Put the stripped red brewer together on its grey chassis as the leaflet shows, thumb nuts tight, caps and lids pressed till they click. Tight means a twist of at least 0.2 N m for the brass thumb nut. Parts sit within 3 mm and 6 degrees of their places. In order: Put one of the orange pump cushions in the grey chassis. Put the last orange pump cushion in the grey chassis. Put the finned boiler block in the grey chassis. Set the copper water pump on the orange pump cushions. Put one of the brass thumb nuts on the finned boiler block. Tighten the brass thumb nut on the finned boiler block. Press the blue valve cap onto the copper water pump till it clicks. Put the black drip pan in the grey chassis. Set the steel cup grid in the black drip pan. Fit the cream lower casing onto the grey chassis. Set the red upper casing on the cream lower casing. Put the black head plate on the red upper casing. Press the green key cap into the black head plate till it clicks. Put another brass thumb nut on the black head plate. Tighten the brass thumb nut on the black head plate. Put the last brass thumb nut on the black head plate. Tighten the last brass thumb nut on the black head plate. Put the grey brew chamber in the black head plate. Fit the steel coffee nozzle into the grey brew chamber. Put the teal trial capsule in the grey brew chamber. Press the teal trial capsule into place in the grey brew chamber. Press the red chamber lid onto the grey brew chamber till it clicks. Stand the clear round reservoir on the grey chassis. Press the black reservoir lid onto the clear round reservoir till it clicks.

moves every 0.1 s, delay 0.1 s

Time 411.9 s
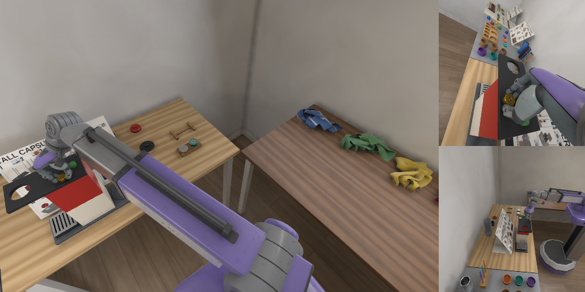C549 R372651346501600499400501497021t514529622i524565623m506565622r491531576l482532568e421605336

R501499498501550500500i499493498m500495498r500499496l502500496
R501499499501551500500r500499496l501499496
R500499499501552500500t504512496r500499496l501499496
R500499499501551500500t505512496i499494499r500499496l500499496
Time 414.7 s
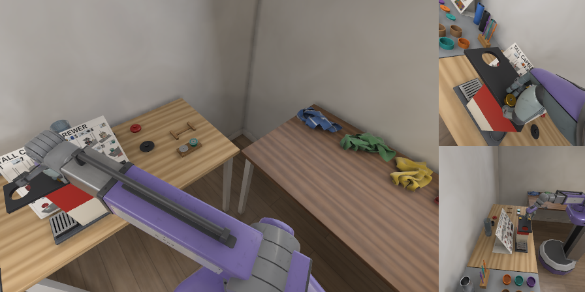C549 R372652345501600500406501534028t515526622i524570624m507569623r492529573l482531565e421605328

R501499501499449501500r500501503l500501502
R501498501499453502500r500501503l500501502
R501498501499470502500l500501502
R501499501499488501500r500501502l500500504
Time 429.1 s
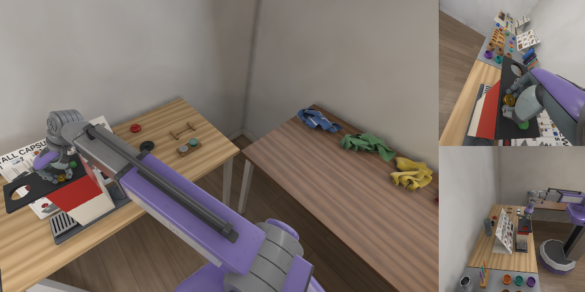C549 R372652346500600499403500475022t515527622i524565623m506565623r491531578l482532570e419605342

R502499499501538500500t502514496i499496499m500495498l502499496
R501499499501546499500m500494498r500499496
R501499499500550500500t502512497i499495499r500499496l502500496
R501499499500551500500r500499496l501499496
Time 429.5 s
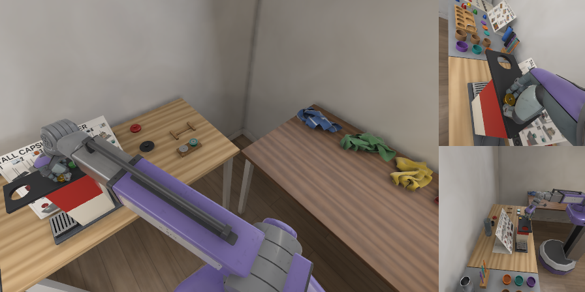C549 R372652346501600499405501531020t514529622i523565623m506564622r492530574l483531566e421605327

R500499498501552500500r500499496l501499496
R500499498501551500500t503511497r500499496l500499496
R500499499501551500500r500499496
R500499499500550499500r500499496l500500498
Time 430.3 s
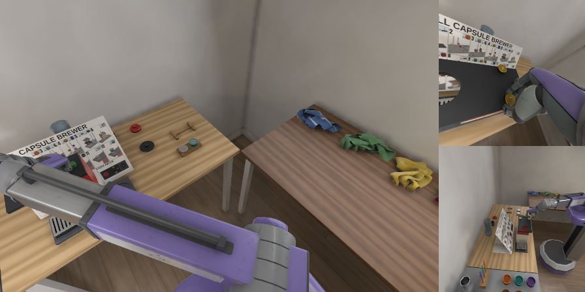C549 R372652345499600499515501599020t514530622i523566623m506565623r492528567l484531558e396605311

R500499500500530498500
R500499500500512499500t503510497i500494499r500501497
hold
hold
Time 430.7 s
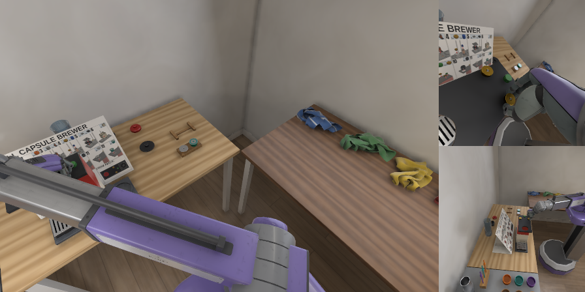C549 R372652346499600500557500582020t515530622i523566623m505565623r492528565l483531557e384604314

Rt502508498i499495499m500494498r500500499
R500499499500497499500t501503499i499499499m500498499r499500500
R500499499500486500500t500499500i500501500m500501500r500500501
R500499500499473500500
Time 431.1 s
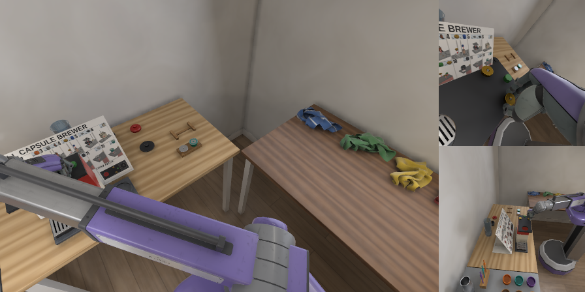C549 R372652345500600500554500584021t515530622i524566623m505566623r492529564l483531557e384605314

R501499500500462500500t500499500i500501500
R502499500500454501500t500498500i500501500m500501500r500500499
R503499499500450501500t500497500i500503500m500502500
R502499500500449501500t500497500i500502500
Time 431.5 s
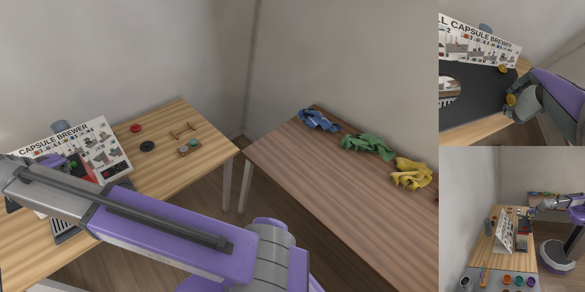C549 R372652345501600499499501600024t515528622i524568623m505568623r492529565l483531557e397605311

R502499500500449501500
R502499500500450502500r500500503l500500502
R503499501500450502500m501500500l499501504
R503499502500449501500r499500503l500500506
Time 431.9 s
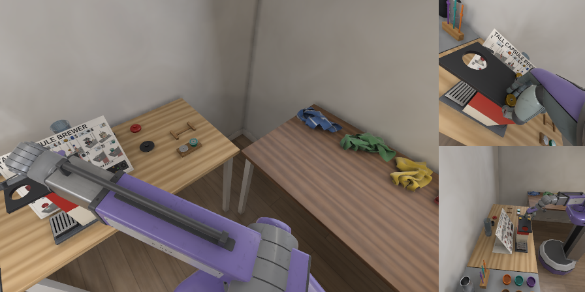C549 R372652345501600500431501573028t515526622i524569623m505569623r492529567l483531558e415605317

R502499502499449501500r499500503l500500509
R501499501499449501500r499503506l500500506
R501499501499449501500r500502506l500501504
R501499501499452501500r500502504l500502504
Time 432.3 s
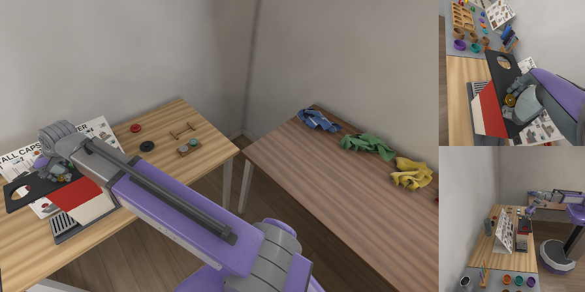C549 R372652345501600501400501497028t515526622i524569623m506569623r492531574l482531566e421605337

R501498501498470501500r500501503l500501502
R502498501498488501500l500501502
R502499500r500500502
Rl501500502
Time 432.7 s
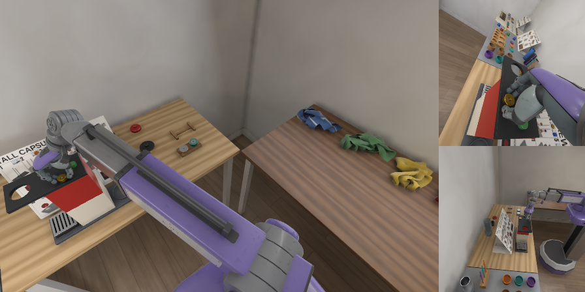C549 R372652346499600500404499470029t515526622i524569623m506569623r492532577l482533569e419605344

hold
Rl500500501
Rt500503500i500497500m500496500l500500501
Rt500505500i500496500m500494500
R502499500500501500500i500495500m500494500
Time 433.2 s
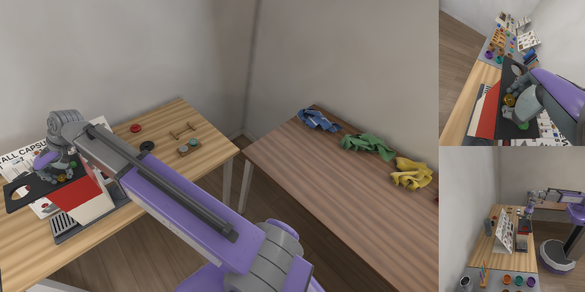C549 R372652346500600499404499471024t515527622i524567623m506566623r492532579l482532570e418605344

Rt500499500i500495500
R501499500500508500500t500504499i500499500m500497499r500500499
R501499500500519500500t501509497i499498499m500495497r500499496l501499497
R502499499500532500500t501514496i499497499m500494497l501499496
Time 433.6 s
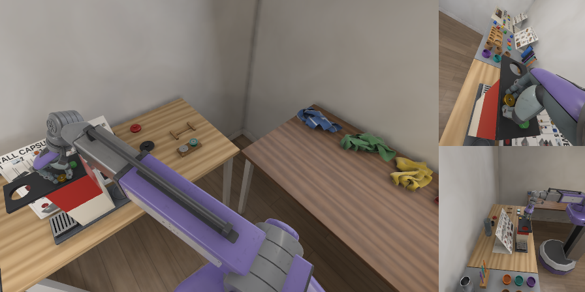C549 R372652346500600499401500484021t515528622i524564623m506564623r492531578l482532570e420605341

R502499499500543500500t502513496i499496499r500499496l502499496
R501499498500548500500i499495499m500494498r500499496l502499496
R501498498501549500500r500499496l501500496
R501498498501550500500t504512497m499493498r500499496l501499496
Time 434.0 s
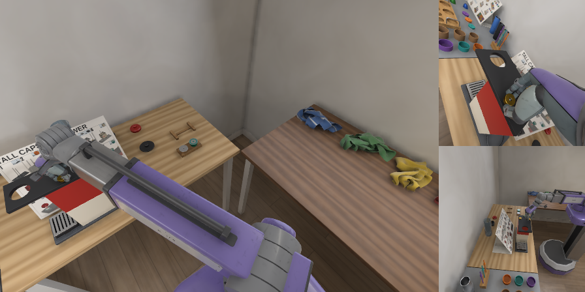C549 R372652346500600499413501549020t513529621i523564623m507564623r492530573l483531564e421605325

R500499498501550500500r500499496l501499496
R500499499500551499500r500499496l501500496
R500499499500550499500r500499496
R500499499501551499500r500499496
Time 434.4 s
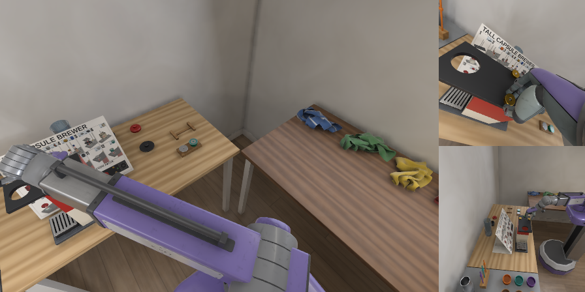C549 R372652345500600498460501592019t514530622i523564623m506564623r492529569l484530559e412605315

R500499499501550499500r500500496l500500498
R500499499500540499500
R500499499500520499500
Rt505511497i499494499m500491497r500500497
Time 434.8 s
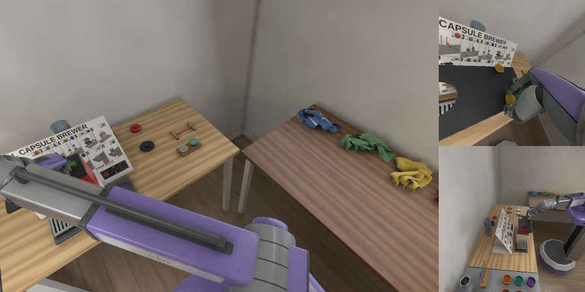C549 R372652345499600500522500598019t513530622i523565623m506565623r492529566l484530557e394605311

hold
hold
R500499499t503505498i500497499m500495498r500500499
R499499500500499500500t499500500i500500499m499500500r500500501
Rt500499500i500501500m500501500
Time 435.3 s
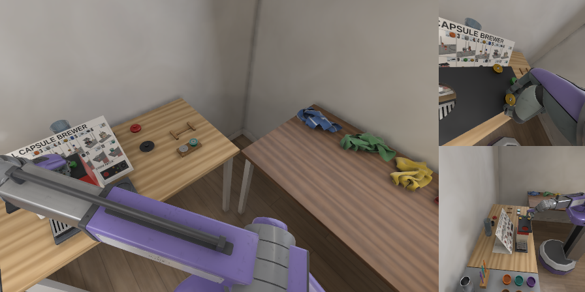C549 R372652345500600500522500597020t513530622i524565623m506565624r492528565l483530556e393605311

R500499499500497500500
R501499499500487500500t501499500i500501501m501500500
R501499500499474500500i500501500m500500499
R501499500499462501500t500495500i500505500m500504499l500500501
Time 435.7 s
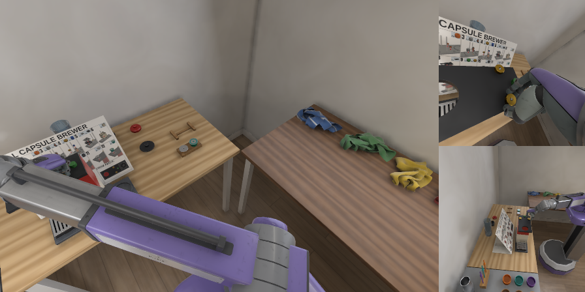C549 R371652345500600500509500600023t513529622i524567623m506568624r492528566l484530557e398605311

R502499499500457501500t501496500i500504500m500505499r500500503l499500505
R503498500501471501500r499502509l500499507
Ri500501499m501501500l499501509
R501500500500498501500t501499500m501499500l500501505
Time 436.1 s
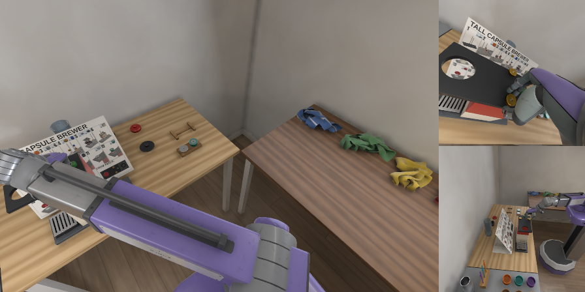C549 R371652345500600500463500593032t514525622i524571623m506572623r492529572l483530562e409605313

Rr500501503l500501504
R502499501m500499500r500501503
Rt500501500m500498500l500502505
Rt500505500i500496500m500495500
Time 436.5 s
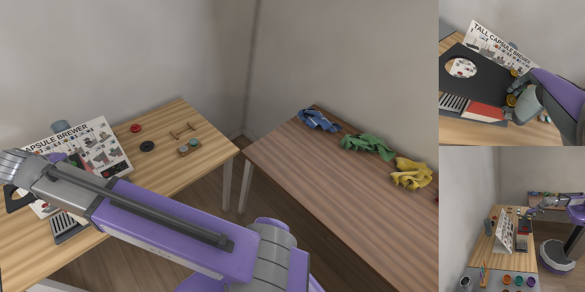C549 R371652345500600500462500593032t515524622i524571623m506571623r492531577l483531567e409605313

R501499500500501500500t500508500i500492500m500492500
Rt500510500i500490500m500495500
Rt500499500i500496500m500500499
Rt500501499m500497499
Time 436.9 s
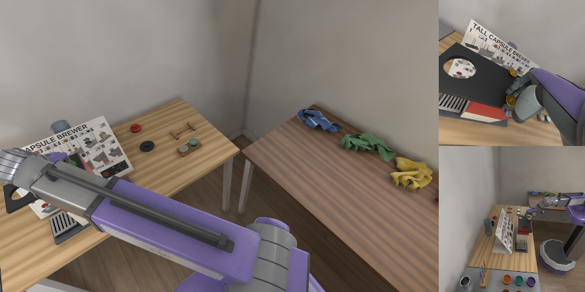C549 R371652345500600500463500593021t515529622i524564623m507567624r492531578l482532570e409605313

R501500500500501500500t502514495i499494499m499490497r500499498l500500499
Rt503528488i498487496m499484494r500499496l501499496
R502499499500501500500t505536482i497482494m499480491
R502499500500504500500m499480491r500499496l502499496
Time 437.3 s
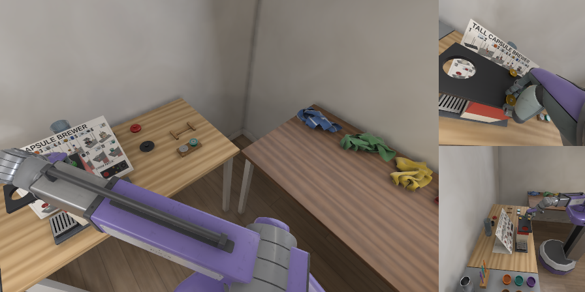C549 R371652345500600500464500593018t515531621i524562623m506566623r492531576l482532567e409605313

R501499500499508500500t505534483r500499496l501500496
R501499500499512500500r500499496l501499496
R501499500500515500500r500499496l501499496
R502499500500517500500r500499496l501500496
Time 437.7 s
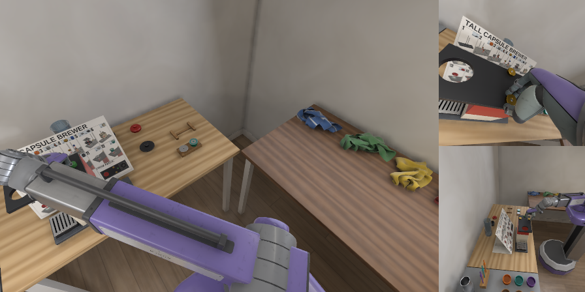C549 R371652345500600499477500597017t514531621i524562623m505565623r492530572l483531562e405605312

R502499500500518500500r500499496l501500497
R501499500500518500500r500499496l500500498
R501499500500517500500r500500496l500500498
R502499500500517500500
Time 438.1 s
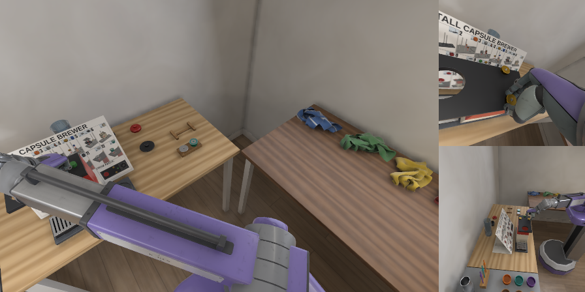C549 R371652345499600500502500600017t512532621i524562623m505566623r492528567l484530558e398605311

R502499500500516499500
R502499500499510499500t508534483r500500497
R502498500499504500500
R502498499500501500500
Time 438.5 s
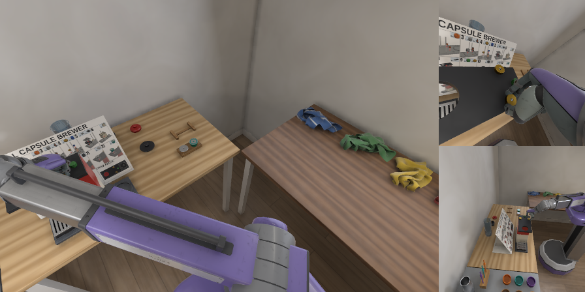C549 R371652346500600500520500598017t512532621i524561622m505566623r492529565l483531557e394605311

R502499499
hold
Rt508526488i498487496m500484493
Rt503509497i499496499m500494498r500500499
Rt499500500i500501500m500501500r500500501
Rt500499500r499500500
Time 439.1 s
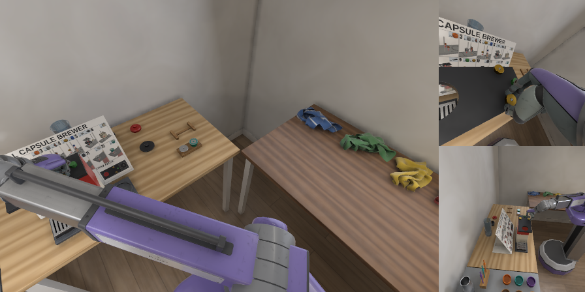C549 R371652345500600500521500598019t512531621i524563623m506567624r492528565l483531556e394605311

R502499500500499500500i499500500r500500499
Rt500499500i499500500m500501500r500500499
R501499500500497500500t500498500i500502500m500503500
R501499499500487500500t501492500i500507500m500506500r500500503l500500502
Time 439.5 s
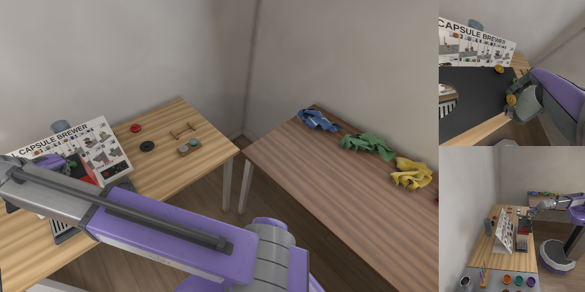C549 R371652346500600500519500598022t512529622i524564623m505569624r492528565l483531557e394605311

R502499499500474501500t502494500i500509499m500505499r499501506l499500508
R503499500499463501500t502497500i500506500m501503499l499500506
R502498500500457501500t502500500i500501500l499502507
R502498500501470501500m501499500r500501503l500501506
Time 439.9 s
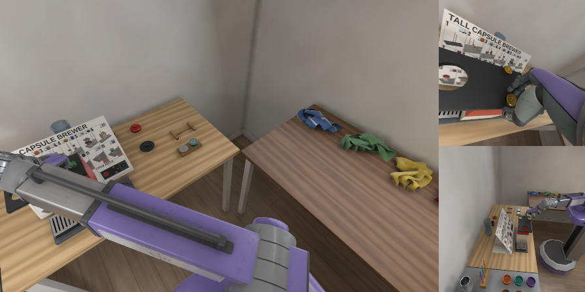C549 R371652345501600499478501598035t514523622i524573623m506574623r492529571l482531563e403605311

Rm500498500r500501503l500501506
Rm500498500r500501503
Rm500498500r500501503
Rt501501500l500501503
Rt501504500i500497500m500496500
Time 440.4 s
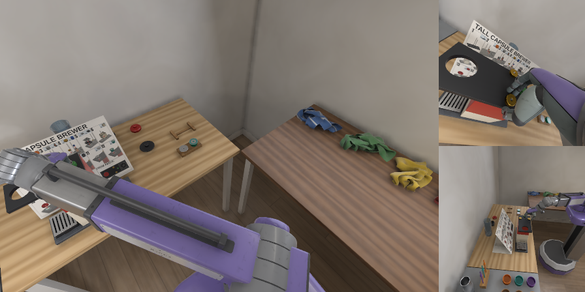C549 R371652345500600500461500592033t515523622i524571623m506571623r492531577l482532569e410605313

Rt500508500i500493500m500493500r500500501
Rt500510500i500490500m500491500
R501499500499501500500t500501500i500498500m500499500l501500500
R501499500t501510496i499498499m499494497r500499497l501500498
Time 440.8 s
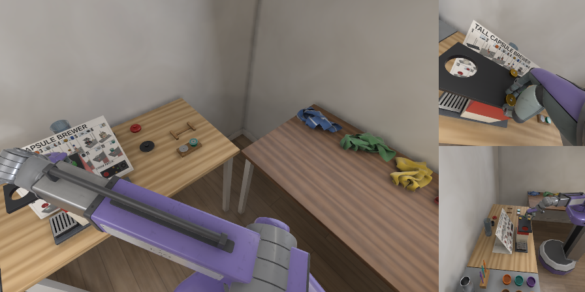C549 R371652345500600500461500592021t515529622i524564623m507567624r492531578l482532571e410605313

Rt502520491i498494497m499489494r500499496l502499496
Rt502519492m499490495r500499496
R501499500500501500500t502518493i499494498m500490496r500499496l502499496
R501498501501504500500t502519492i499493498m500488495r500499496l501499496
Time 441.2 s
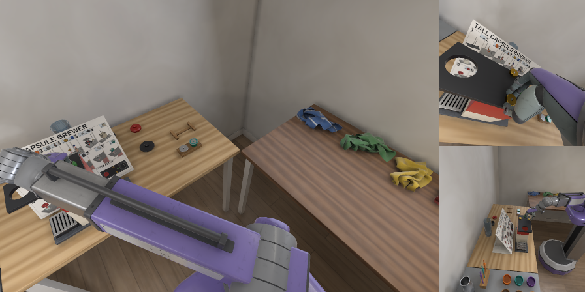C549 R371652345500600499462501593018t516532621i523564622m506567622r492530574l483531566e409605313

R501498501501508500500t502521492i499491498m500486495r500499496l501499496
R501498501500512500500r500499496l501499496
R501498501500516500500r500499496l501500496
R502498501500517500500r500499496
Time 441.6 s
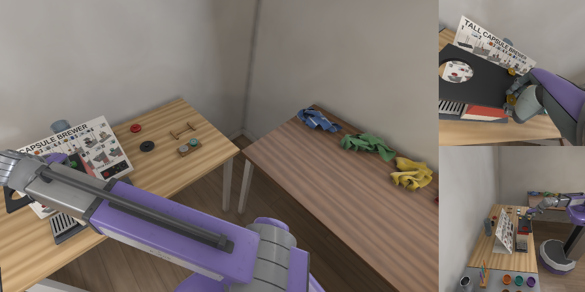C549 R371652345500600500478500598018t515532621i524562622m506566622r492529570l484530561e405605312

R502498500500517500500t503525489i498492498m499484494r500499496
R502499500500518500500t505528487i498490497m499482493r500500496l500501498
R502499501500518500500t506531484i498488496m499480491
R503498501500517500500t507530485m499479491
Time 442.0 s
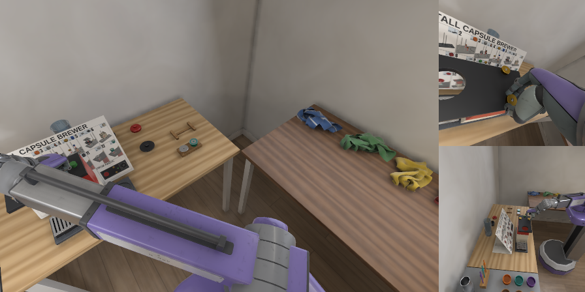C549 R371652345499600500503500600017t512532621i523561622m507567623r492528566l483531557e399605311

R503498500500516499500r500500497
R503499500499511499500t508531485i498490497
hold
Rt510531484m498478490r499501498
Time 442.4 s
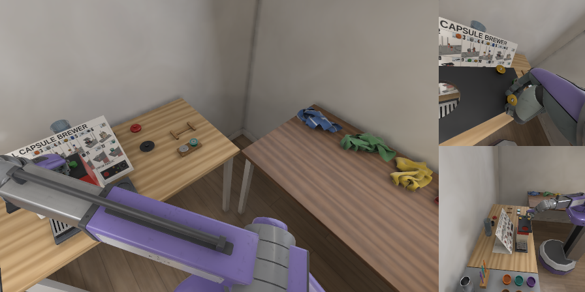C549 R371652346500600500518500598016t511532621i524560621m507567623r492528565l483531557e395605311

hold
Rt508524489i498493498m498483493
Rt502509497i499497499m498494498r500499500
Rt499500500i499500500m499500500
R503499500500500500500t499500500i500501500m500501500
Rt500500499m500501500
Rt500500499i500501500m500501500
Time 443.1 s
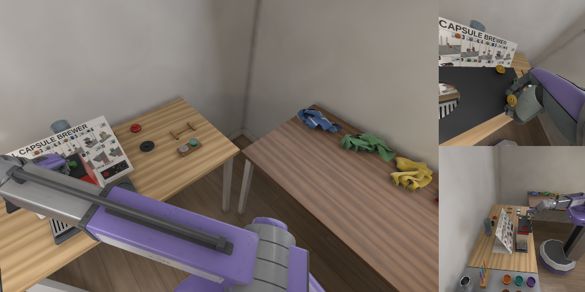C549 R371652346500600500518500598021t511530621i524562622m508569623r492528565l483531557e394605311

R503499499500497500500t500498500i500503500m500503500
R502499499500486500500t501494500i500507500m499504499r500500503l500500503
R502499499500474500500t503493501i499510501m499502500r500501506l500500505
R502499499500462500500t503496501m499500500r500501506l499501509
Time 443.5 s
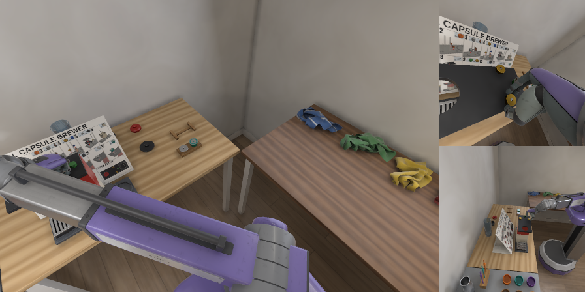C549 R371652345500600500510500599027t511527621i524566622m508572623r492528566l483531558e397605311

R502498500500458501500t502499501i500503501m499499500r499503507l499501506
R502498500500471501500i500499500r499502505
Rt501501500i500497500r499502505l500501502
R501499500500498501500l500501505
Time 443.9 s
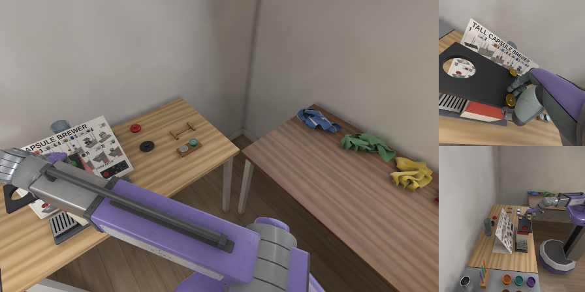C549 R371652345501600500461501592034t514523622i524573623m506572623r491530574l482532565e409605313

hold
Rt500501500i500498500m500499500
Rt500505500i500494500m500495500
Rt500508500i500494500m500492500
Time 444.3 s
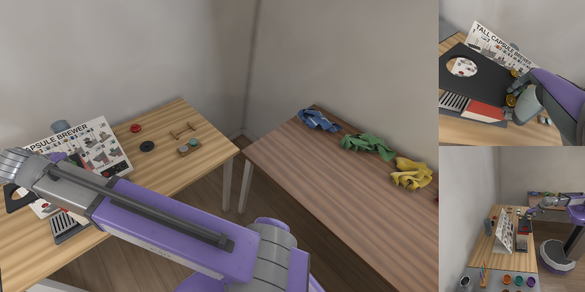C549 R371652345500600500459500591032t515524622i524570623m506571623r491531578l482532569e410605313

Rt500510500i500493499m500490500
Rt500504500i500494499m500501500
R501499500500501500500t501506498m500496498
Rt502520492i498490498m499488495r500499496l501499498
